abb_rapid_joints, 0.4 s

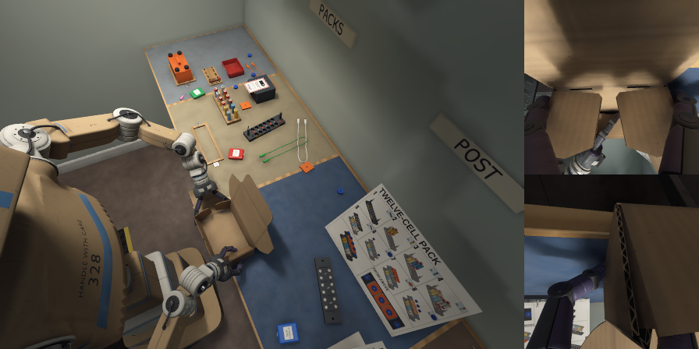R joints 9 14 -49 104 18 -63 -61, 424 -101 874, 63 18 -75, -15 98 11, 29, tips 0 -13 148, 0 32 149. L joints 54 32 -79 72 -45 14 -58, 407 102 867, 2 -72 -69, 100 4 0, 126, tips 0 80 144, 0 -83 142. Torso joints 603. Base. Camera 382 -320 1869, 24 44 -86, 90 -43 3
T_ROB_R: MoveAbsJ [8.9,14.5,-48.9,103.8,17.5,-63.3,-60.8], vmax, fine, tool0;
T_ROB_R: g_MoveTo 29.2;
T_ROB_R: Set_thumb [0.0,-13.3,148.0];
T_ROB_R: Set_index [0.0,32.4,148.6];
T_ROB_L: MoveAbsJ [53.6,32.2,-79.4,72.1,-45.0,13.7,-58.2], vmax, fine, tool0;
T_ROB_L: g_MoveTo 126.1;
T_ROB_L: Set_thumb [0.0,79.8,143.6];
T_ROB_L: Set_index [0.0,-82.5,142.4];
Set_torso [602.7];
Set_base [0.0,0.0,0.0];

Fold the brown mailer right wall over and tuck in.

T_ROB_R: MoveAbsJ [8.9,14.4,-48.8,103.6,17.1,-63.2,-60.8], vmax, fine, tool0;
T_ROB_R: g_MoveTo 14.2;
T_ROB_R: Set_thumb [0.0,0.0,142.9];
T_ROB_R: Set_index [0.0,9.2,142.8];
T_ROB_L: MoveAbsJ [54.0,32.6,-78.8,73.9,-45.4,12.8,-56.9], vmax, fine, tool0;
T_ROB_L: g_MoveTo 124.7;
T_ROB_L: Set_thumb [0.0,61.1,149.5];
T_ROB_L: Set_index [0.0,-49.2,151.9];
Set_base [0.1,-0.2,0.0];
